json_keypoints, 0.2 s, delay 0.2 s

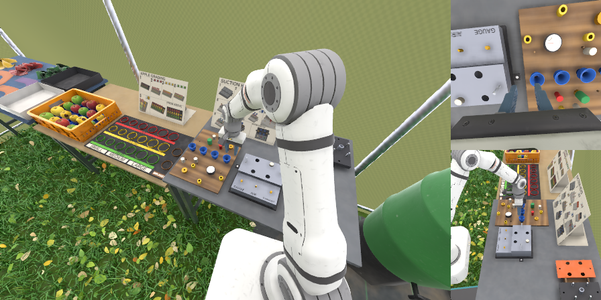R 485 290 133, 0 0 -100, 12 99 -1, 33. Base. Camera -3 172 737, 62 19 -76, 29 -96 0
{"arm": {"points": [485.9, 290.9, 253.3, 482.1, 264.2, 133.5, 488.6, 316.4, 133.2]}, "base": [0.0, 0.0, 0.000]}

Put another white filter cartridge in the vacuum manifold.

{"arm": {"points": [471.9, 392.3, 242.3, 467.9, 366.4, 122.2, 474.4, 418.6, 122.3]}}
